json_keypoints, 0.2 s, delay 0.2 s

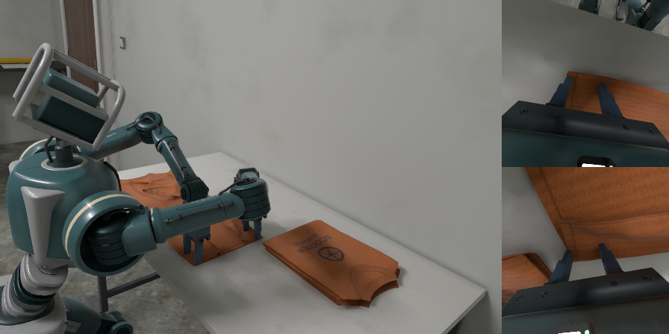R 559 -115 818, 17 -1 -98, 0 100 -1, 49. L 323 -115 817, 0 0 -100, 1 100 0, 49. Base. Camera -206 -924 1491, 63 69 -37, 76 -65 8
{"right": {"points": [537.7, -113.7, 936.1, 558.6, -149.4, 818.2, 558.5, -80.2, 817.6]}, "left": {"points": [323.3, -114.9, 937.0, 323.3, -80.8, 816.9, 322.7, -149.5, 817.0]}, "base": [0.0, 0.0, 0.000]}

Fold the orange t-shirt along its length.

{"right": {"points": [537.9, -109.7, 933.2, 558.5, -136.2, 815.1, 558.4, -83.8, 815.0]}, "left": {"points": [324.0, -109.1, 933.0, 324.7, -83.1, 812.9, 324.2, -135.4, 813.0]}, "base": [0.0, 0.2, 0.000]}
